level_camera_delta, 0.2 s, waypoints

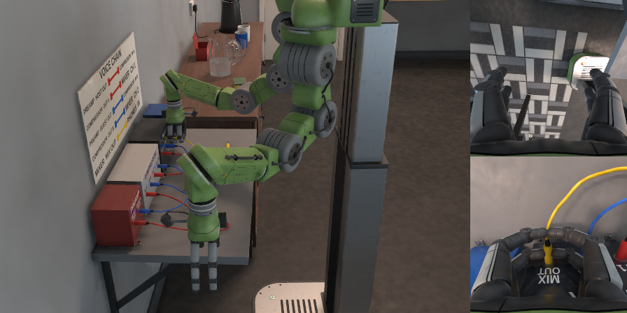R -252 908 1784, 2 100 -1, -10 0 -100, 0, tips 19 -8 131, 18 5 131, -18 10 129, -18 -12 130. L -84 752 866, 0 100 0, 1 0 100, 126, tips 18 74 147, 18 -74 147, -18 -74 147, -18 74 147. Base. Camera 962, -1 48 88, 100 3 0

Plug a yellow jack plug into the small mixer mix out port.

R501500500500500500500t500508493i500486488m500487491r500515490 L500500500 B500500500
